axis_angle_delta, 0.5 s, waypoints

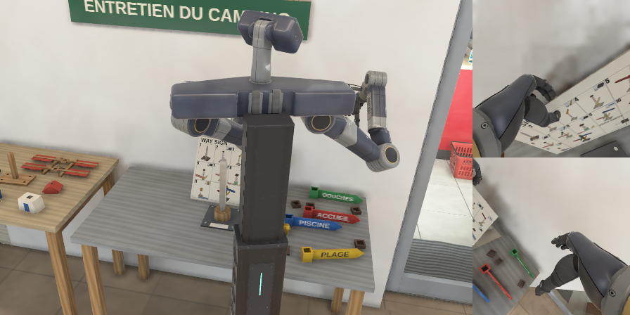R 380 -472 1211, 0 0 -100, 100 0 0, 96, tips 15 -12 123, 21 106 124, 4 106 125, -13 107 122, -28 104 102. L 600 -43 1009, -16 7 -98, -92 35 17, 32, tips 15 -24 124, 24 -71 125, 6 -69 125, -10 -40 66, -22 -39 60. Base. Camera -1229 253 1938, 87 -13 -48, -13 -99 3

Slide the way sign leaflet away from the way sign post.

right position: 0.0 0.0 0.0; rotation: -0.72 -0.69 -0.01 0.1
left position: -0.4 0.3 -1.3; rotation: -0.80 -0.26 0.54 0.1; gripper: 1.6; thumb: 0.0 -0.8 0.0; index: 0.0 0.8 0.0; middle: 0.0 1.0 0.0; ring: -0.1 0.0 0.0; little: 0.0 0.0 0.0
base: 0.0 0.0 0.0
